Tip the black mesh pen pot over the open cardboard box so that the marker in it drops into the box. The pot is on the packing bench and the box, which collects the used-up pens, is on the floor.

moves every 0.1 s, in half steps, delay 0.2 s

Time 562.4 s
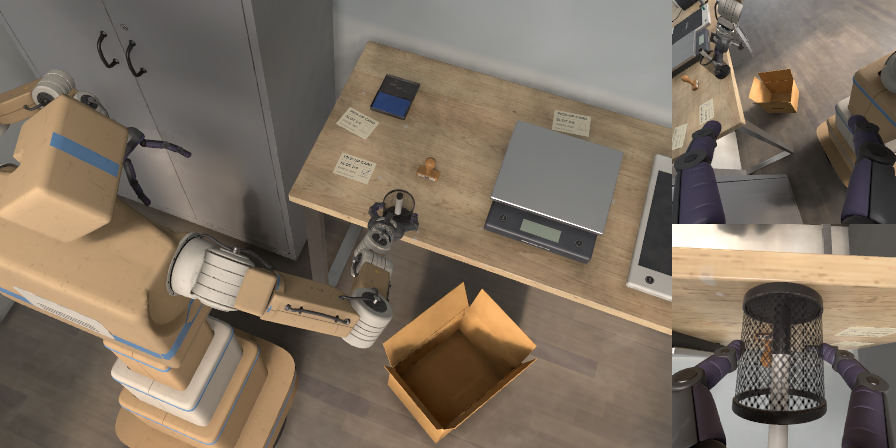C562 R532874462531557576408500538072t500453646i500542646e508802359 L392828460570562464436531429126t500575646i500426647e291797479

R520422469503510497500
R536424449503516497500
R548440433504518496500
R554462422504518496500
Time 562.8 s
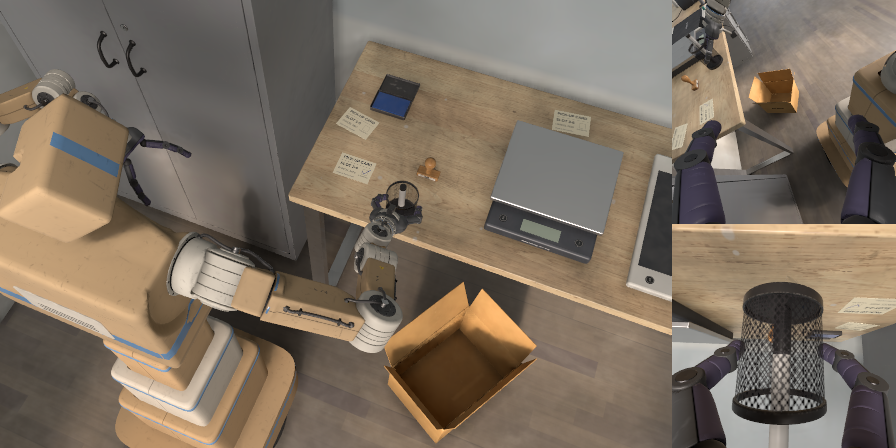C562 R535860458535556575409500542072t500453646i500542646e511794354 L392828459570562464436531429126t500575646i500426647e291797479

R559478418504520496500
R560486417504520496500
R560492417505520494500
R561494415505520494500
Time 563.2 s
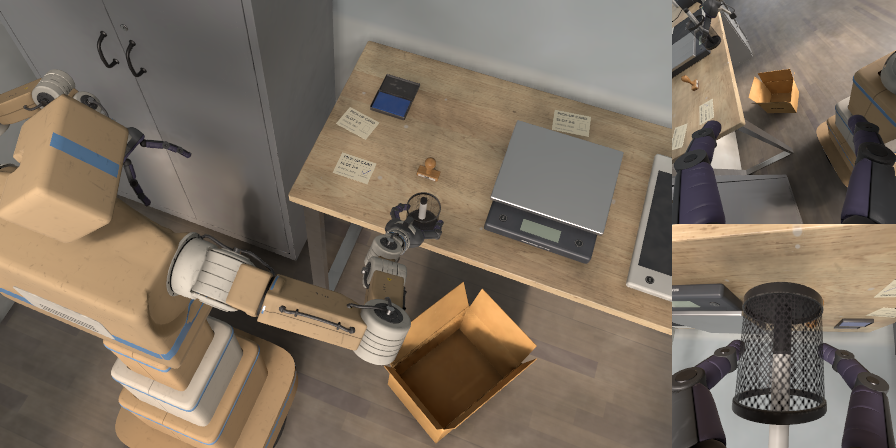C562 R549851441548553570417501556072t500453646i500542646e514779344 L392828459570562464436531429126t500575646i500426647e291797479

R560494414504520496500
R561494412504520496500
R561496415504522496500
R561496415505522494500
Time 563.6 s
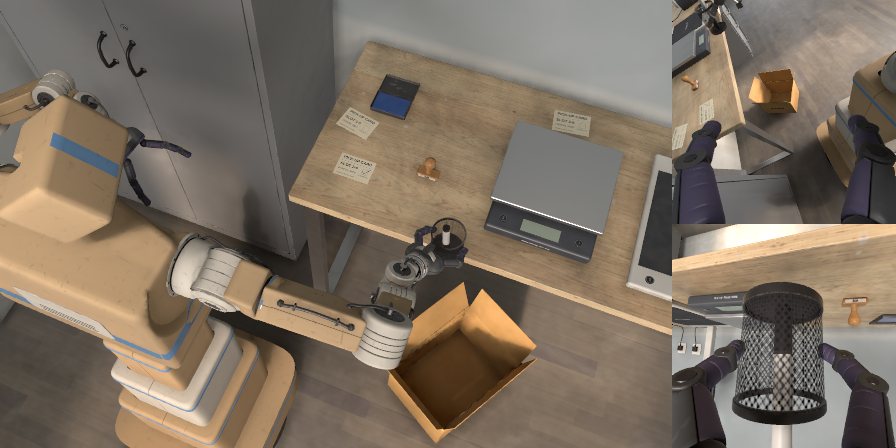C562 R563851422559549564426502567072t500453646i500542646e514772340 L392828459570562464436531429126t500575646i500426647e291797479

R560496417505520494500
R561494415504520496500
R560492417504522496500
R559494418504520496500
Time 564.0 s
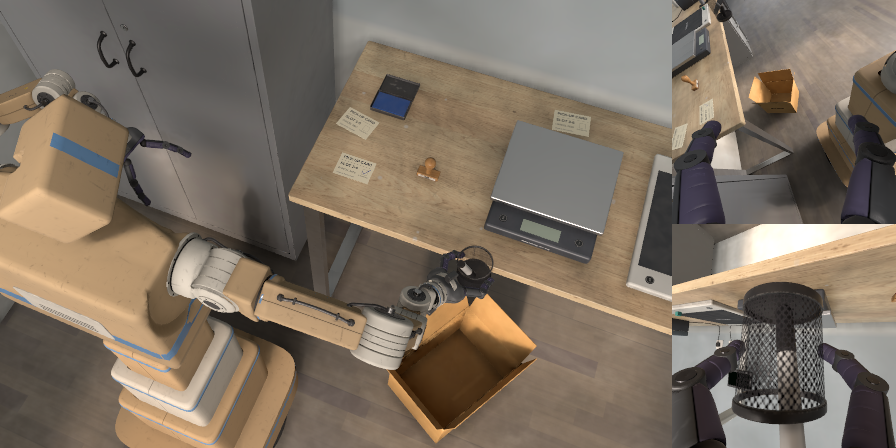C562 R577851404570545556437501577072t500453646i500542646e514770339 L392828459570562464436531429126t500575646i500426647e290797479

R554496422504518496500
R549494431501516496500
R538494443500510497500
R528494458
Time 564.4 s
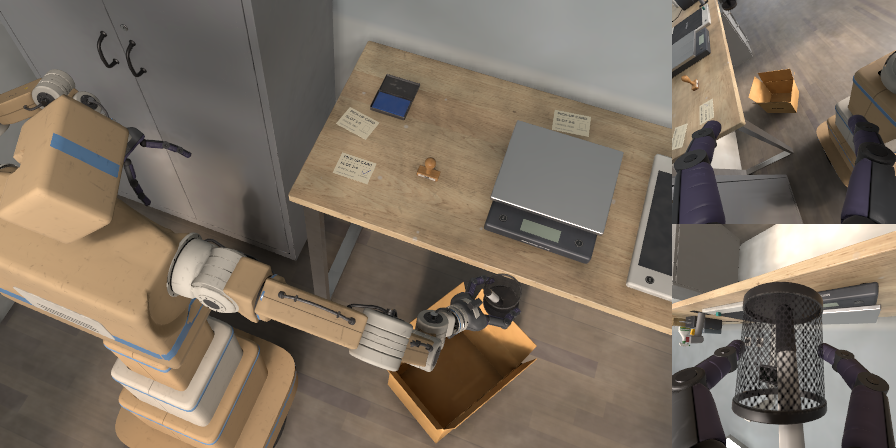C562 R590850387578541548448500585072t500453646i500542646e513772339 L392828459570562464436531429126t500575646i500426647e290797479

R514496475501502499500
hold
hold
R496494499
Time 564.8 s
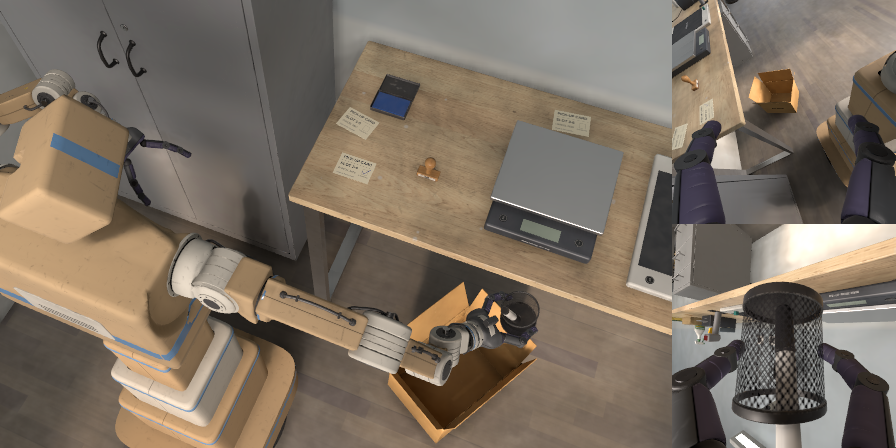C562 R596850380580540545450500587072t500453646i500542646e513774338 L392828459570562464436531429126t500575646i500426647e290797479

hold
R496498499 L497500497
R497506500e500510500 L497506497e504512501
R497512500e501518501 L499514499e506522500
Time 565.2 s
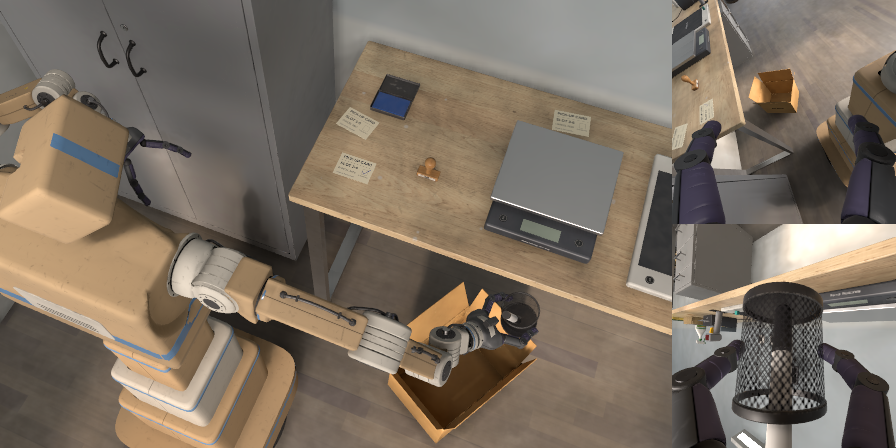C562 R596850380580540545451500587072t500453646i500542646e513774338 L392828459570562464436531429126t500575646i500426647e290797479

R496518499e500524500 L497522500e506528500
R499522499e500528500 L497526500e503532500
R497532497e500536500 L496532499e504538501
R497534500e500540500 L497538497e504544501
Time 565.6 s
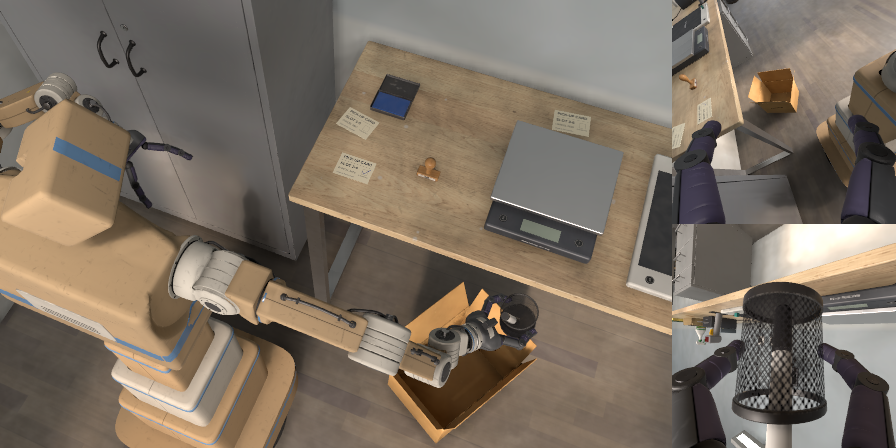C562 R596854380580540545451501587072t500453646i500542646e513779338 L392833460570562464436531429126t500575646i500426647e291802478

R496542499e500548500 L497544497e504550498
R497546497e499552501 L499548499e503550497
R496548499e499556501 L497550500e503550497
R497540500e500546500 L497542500e503544500
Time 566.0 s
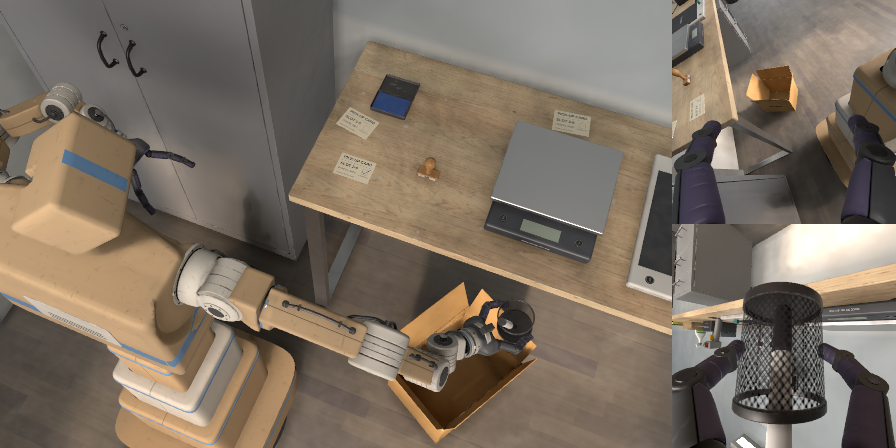C562 R596863380580540545451501587072t500453646i500542646e513789339 L392842459570562464436531429126t500575646i500426647e291813478

R496540499e500544500 L496540499e503544500
R499534499e500540500 L497538497e503542503
R499536499e500542500 L497540497e504544501
R497538497e501542501 L497540500e504544501
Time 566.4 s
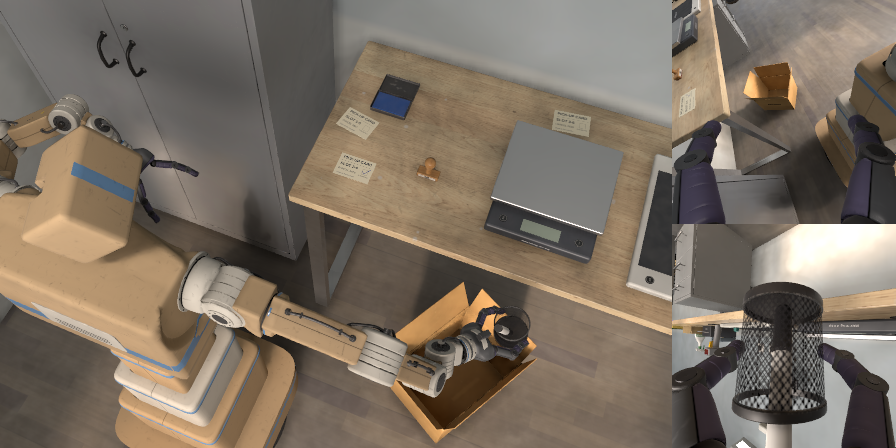C562 R596873380580540545451500587072t500453646i500542646e513796339 L392851459570562464436531429126t500575646i500426647e291820478

R496538499e501542501 L497538500e504544501
R497538500e500542500 L496540499e503544500
R496538499e500542500 L497540497e501542501
R497534497e501538501 L497538497e503542503
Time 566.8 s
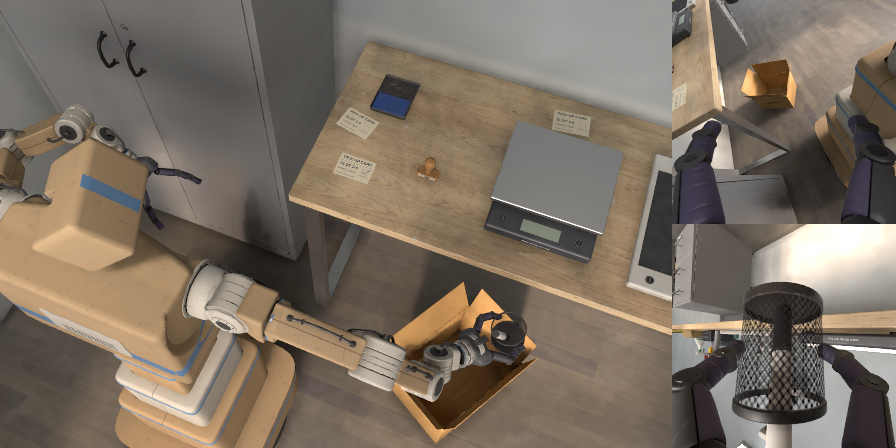C562 R596883380580540545451500587072t500453646i500542646e513807339 L392861459570562464436531429126t500575646i500426647e291832478

R499536499e501540501 L497540500e504544501
R497538500e501542501 L497540500e504544501
R497536500e501540501 L499538499e503542503
R499538499e500542500 L497540497e503544503
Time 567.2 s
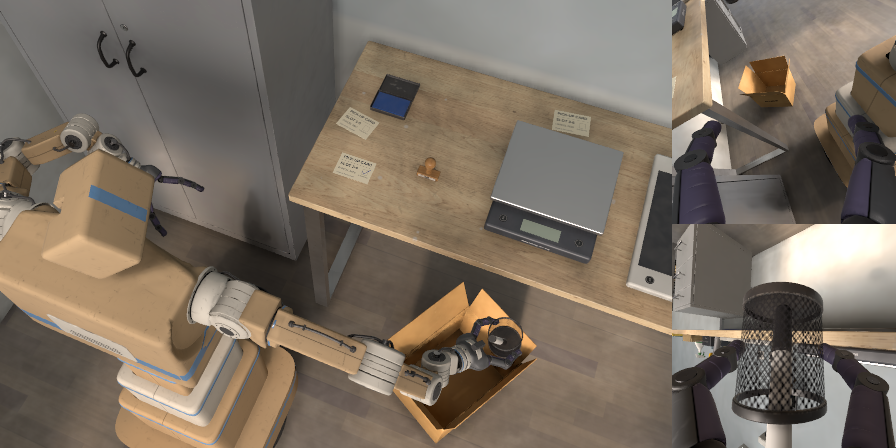C562 R596892380580540545451500587072t500453646i500542646e513816339 L392870460570562464436531429126t500575646i500426647e291841478

R497542497e500548500 L496544499e503548500
R496538499e501540501 L496540499e504544501
R497538500500500500500e500542503 L499540499e504544501
R499532499e501538501 L499536499e503540503
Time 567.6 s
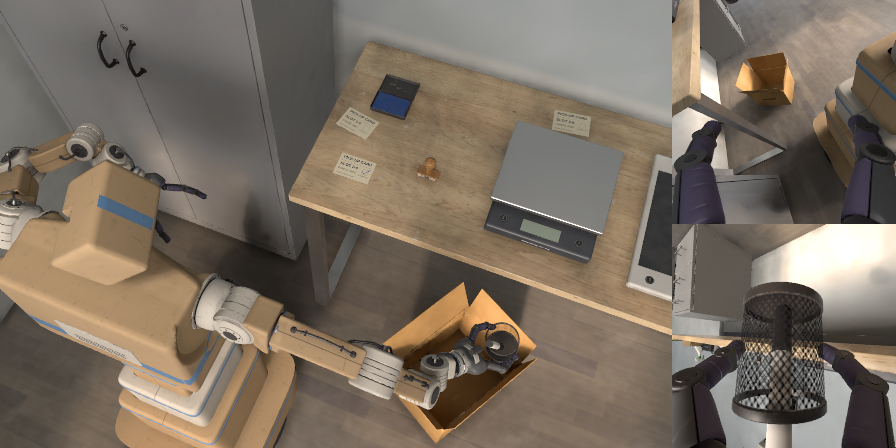C562 R596900380580540545451501587072t500453646i500542646e513823339 L392878459570562464436530429126t500575646i500426647e291848478

R497534497e501538501 L499536499e503542503
R497536500e500542503 L497538500e503544503
R497538500e500544503 L497540500e503544503
R497536497e502540504 L499538499e503542503
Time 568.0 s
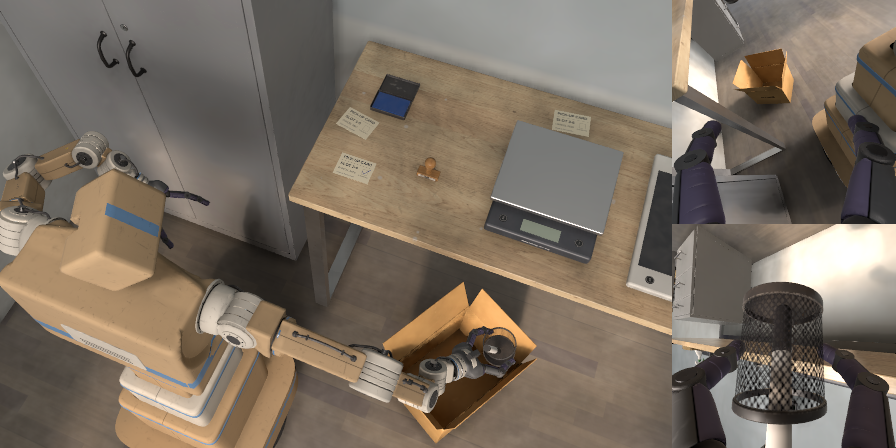C562 R596909380580540545451501587072t500453646i500542646e513834340 L392888459570562464436531429126t500575646i500426647e292860478

R499534499e502538504 L497536497e503542503
R497536500e500540503 L499538499e503544503
R496536499e501540501 L497538500e504544504
R496536499e502540504 L497538500e504544504
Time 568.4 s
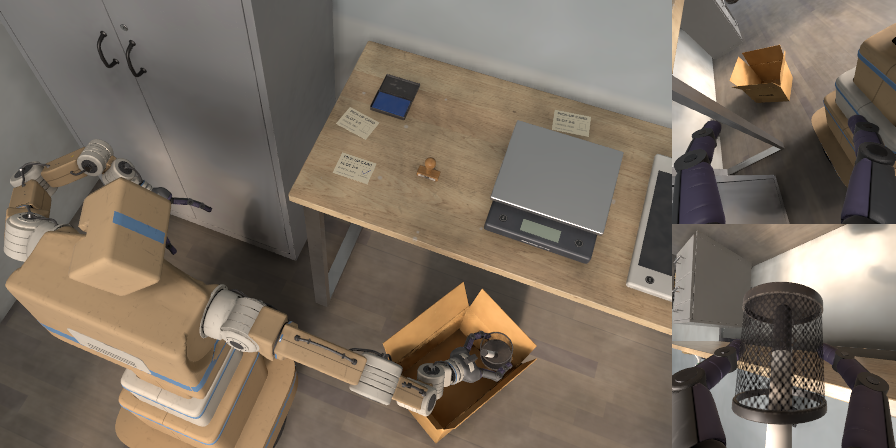C562 R596918380580540545451500587072t500453646i500542646e514842341 L392897459570562464436531429126t500575646i500426647e292869479

R499536499e502542504 L497540497e502544504
R500538500e502544504 L499542499e503546503
R499538499e502542504 L497540500e503544503
R497536500e502542504 L497540500e503544503
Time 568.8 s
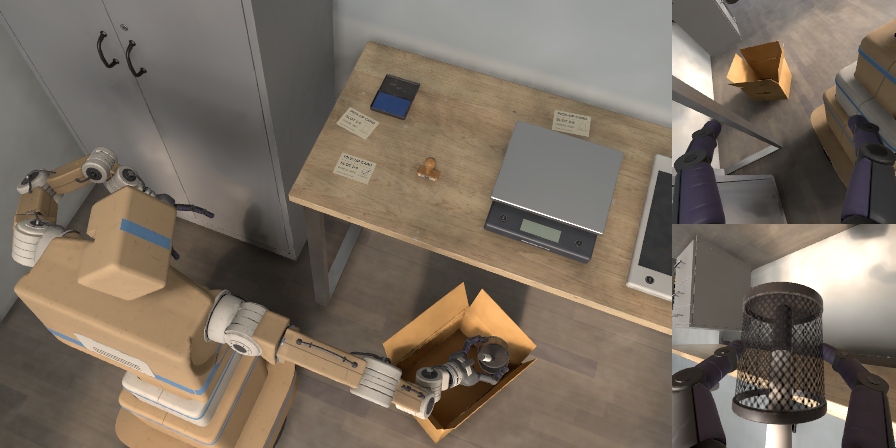C562 R596927380580540545451501587072t500453646i500542646e514851341 L392906459570562464436531429126t500575646i500426647e292879479

R499536499e502540504 L499538499e503544503
R497536497e502540504 L497538497e504544504
R499534499e502538504 L499536499e503542506
R497536500e502540504 L497538500e503544506
